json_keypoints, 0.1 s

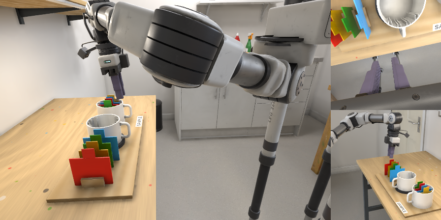R 663 -98 226, -12 0 -99, 0 -100 0, 22. Base. Camera 544 486 412, -3 -92 -39, -100 4 -2
{"arm": {"points": [677.9, -98.0, 345.3, 663.4, -76.9, 226.2, 663.5, -119.3, 226.2]}, "base": [0.0, 0.0, 0.000]}

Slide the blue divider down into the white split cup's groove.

{"arm": {"points": [719.0, -71.3, 320.2, 703.4, -50.1, 201.2, 703.6, -92.5, 201.2]}}
